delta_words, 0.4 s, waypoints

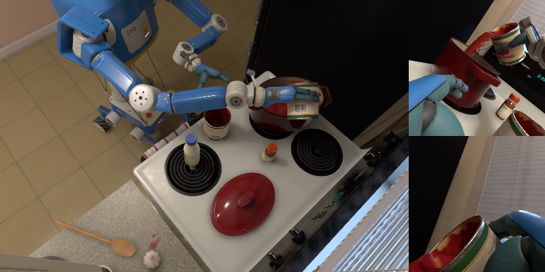R 346 809 539, 85 50 15, 51 -75 -41, 93, tips 14 -9 124, 21 101 125, 3 99 126. L 63 958 646, 11 22 -97, -99 0 -12, 96, tips 15 33 108, 21 -127 109, 4 -128 111. Base. Camera 1048, 2 90 44, 100 -2 0

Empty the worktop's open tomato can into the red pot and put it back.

R down 4 near 6 tipnear 10 tipright 1 close 15t502533503i500482503m501486499 L left 1 up 1 away 1 tipaway 0 close 1t500500500i500501501m500500500 B500500500
